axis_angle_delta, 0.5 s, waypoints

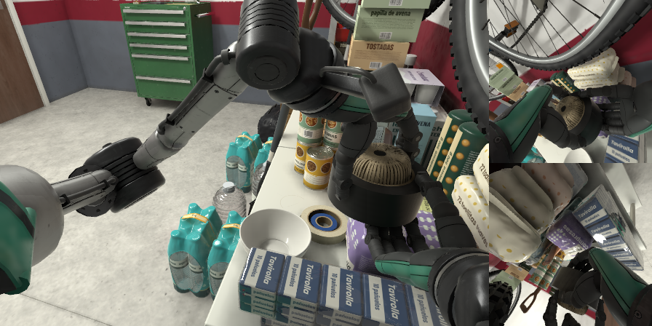R 597 152 281, 56 80 23, 13 19 -97, 42, tips 15 15 124, 20 75 126, 4 70 125, -13 73 122, -28 68 110. L 566 194 310, 25 -1 -97, -97 4 -25, 84, tips 16 3 124, 24 -95 125, 7 -98 125, -10 -43 56, -22 -41 51. Camera 279 3 507, 41 75 -52, 88 -48 0

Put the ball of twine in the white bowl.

right position: 0.0 0.0 0.1; rotation: 0.27 -0.94 -0.21 0.2; gripper: 2.6; thumb: 0.1 2.0 -0.4; index: 0.0 -1.4 -0.3; middle: 0.0 -0.6 -0.2; ring: 0.0 -0.2 0.0; little: 0.0 -0.1 0.0
left position: -0.1 0.0 -0.1; rotation: 0.22 -0.01 0.98 0.5; gripper: 8.6; thumb: 0.0 0.1 0.0; index: 0.0 -0.1 0.0; middle: 0.0 -0.1 0.0; ring: 0.0 0.0 0.0; little: 0.0 0.0 0.0
